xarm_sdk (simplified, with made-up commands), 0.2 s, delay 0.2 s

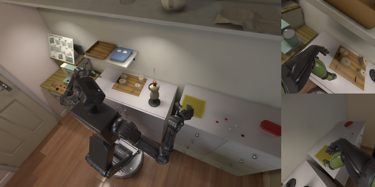R 404 -459 338, 70 42 -58, 51 -86 -1, 27, tips 15 26 124, 21 68 126, 4 68 125, -12 68 121, -28 71 110. L 411 415 227, 43 -63 -65, -56 -75 35, 81, tips 15 1 124, 24 -95 125, 6 -95 125, -10 -41 66, -21 -39 60. Base. Camera -136 -506 1147, 48 37 -80, 54 -84 -7
right.set_servo_cartesian([404.4, -459.3, 337.9, -178.9, -54.5, 29.6])
right.set_gripper_position(239)
right.move_thumb(14.8, 26.2, 124.3)
right.move_index(20.9, 68.1, 125.6)
right.move_middle(4.3, 68.2, 125.3)
right.move_ring(-12.3, 67.7, 121.2)
right.move_little(-27.7, 71.0, 109.6)
left.set_servo_cartesian([411.4, 415.1, 227.3, 151.6, -42.3, -17.1])
left.set_gripper_position(716)
left.move_thumb(14.9, 0.9, 124.3)
left.move_index(23.7, -95.0, 125.2)
left.move_middle(6.1, -95.0, 125.4)
left.move_ring(-9.9, -40.5, 66.4)
left.move_little(-21.3, -38.8, 59.9)
base.move(0.0, 0.0, 0.0)

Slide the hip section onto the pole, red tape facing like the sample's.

right.set_servo_cartesian([403.8, -459.0, 338.6, -179.0, -54.6, 29.7])
right.set_gripper_position(240)
right.move_index(20.8, 68.7, 125.5)
right.move_middle(4.3, 68.1, 125.3)
right.move_ring(-12.2, 68.0, 121.0)
right.move_little(-27.5, 71.4, 109.6)
left.set_servo_cartesian([410.8, 415.4, 227.3, 151.6, -42.3, -17.0])
left.set_gripper_position(717)
left.move_thumb(15.1, 1.5, 124.0)
left.move_index(23.8, -95.0, 125.2)
left.move_middle(6.8, -94.5, 125.4)
left.move_ring(-10.0, -40.4, 66.7)
left.move_little(-21.0, -38.9, 60.0)
base.move(20.7, -109.6, -9.4)
